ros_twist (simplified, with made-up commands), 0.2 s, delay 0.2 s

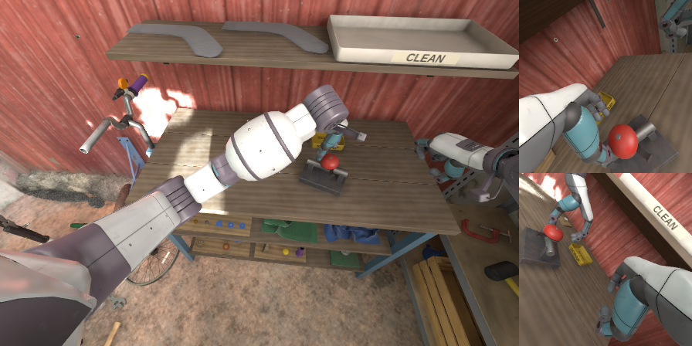R 719 -333 953, 35 -6 -94, 76 60 24, 18, tips 24 32 133, 25 85 135, 9 54 93. L 738 -51 914, 0 0 -100, -96 27 0, 63, tips 11 -17 153, 34 -100 155, 9 -99 155. Base. Camera 186 22 1438, 59 18 -79, 29 -96 0

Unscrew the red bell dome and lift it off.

right_twist: {linear: {x: 0.000, y: 0.000, z: 0.000}, angular: {x: 0.00, y: 0.00, z: 0.00}}
right_gripper: {position: 0.018}
right_thumb: {thumb_x: 0.000, thumb_y: 0.000, thumb_z: 0.000}
right_index: {index_x: 0.000, index_y: 0.000, index_z: 0.000}
right_middle: {middle_x: 0.000, middle_y: 0.000, middle_z: 0.000}
left_twist: {linear: {x: 0.003, y: -0.093, z: -0.001}, angular: {x: -0.01, y: 0.03, z: -0.03}}
left_gripper: {position: 0.068}
left_thumb: {thumb_x: 0.029, thumb_y: -0.007, thumb_z: 0.005}
left_index: {index_x: 0.000, index_y: 0.000, index_z: 0.000}
left_middle: {middle_x: 0.000, middle_y: 0.000, middle_z: 0.000}
cmd_vel: {linear: {x: 0.000, y: 0.000}, angular: {z: 0.00}}
